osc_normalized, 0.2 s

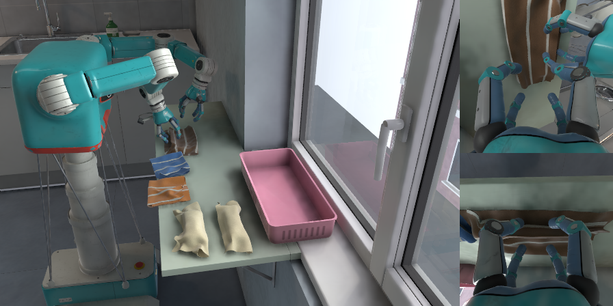R 360 68 32, 31 -1 -95, 66 72 21, 56, tips 0 -35 123, 34 0 123, 0 34 123, -35 0 123. L 435 119 100, -38 0 -93, -65 -72 27, 63, tips 0 39 123, 38 0 123, 0 -38 123, -38 0 123. Base. Camera 376 -1494 768, 12 88 -47, 99 -15 -1

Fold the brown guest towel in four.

[-0.004, 0.004, -0.056, 0.000, 0.000, 0.000, 0.11, 0.000, 0.000, 0.000, 0.000, 0.000, 0.000, 0.000, 0.000, 0.000, 0.000, 0.000, 0.000, 0.000, 0.000, 0.000, 0.000, 0.000, 0.000, 0.00, 0.000, 0.000, 0.000, 0.000, 0.000, 0.000, 0.000, 0.000, 0.000, 0.000, 0.000, 0.000, 0.000, 0.000, 0.000]
